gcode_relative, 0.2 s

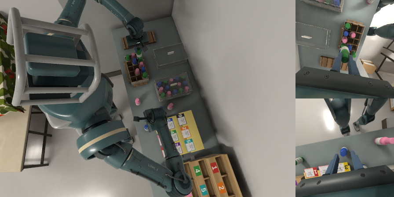R 236 -184 917, -24 5 -97, 17 99 1, 37. L 380 202 1019, 1 0 -100, -98 21 -1, 20. Base. Camera 171 -325 1973, 12 25 -96, 89 -46 0

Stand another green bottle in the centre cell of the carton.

T1 G91 G1 X-0.5 Y-2.7 Z-4.8 A0.4 B0.1 C-0.6 S36.6
T2 G91 G1 X-22.1 Y-9.2 Z-23.2 A0.0 B0.0 C0.0 S0.0
